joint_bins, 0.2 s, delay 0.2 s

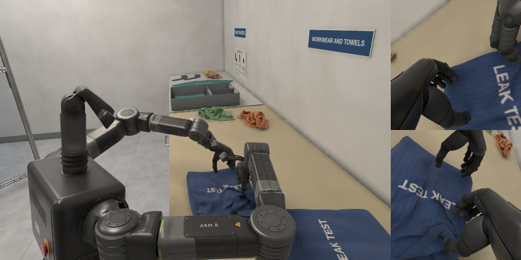R joints 98 46 -79 92 93 -62 -1, 582 -151 875, -6 5 -100, 68 73 0, 47, tips 15 16 124, 21 78 126, 4 78 125, -12 79 122, -28 80 109. L joints 113 16 -101 79 74 -60 54, 635 -9 874, -1 0 -100, -95 30 1, 62, tips 15 -8 125, 21 -85 125, 4 -85 125, -13 -86 122, -28 -88 109. Torso joints 165. Base. Camera -88 -683 1458, 60 70 -37, 74 -67 -6

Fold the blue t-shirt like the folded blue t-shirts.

125 128 127 129 126 131 128 126 128 128 128 128 128 128 128 128 128 128 128 128 128 128 128 124 128 127 128 123 131 130 166 128 128 128 128 128 128 128 128 128 128 128 128 128 128 128 128 128 128 128
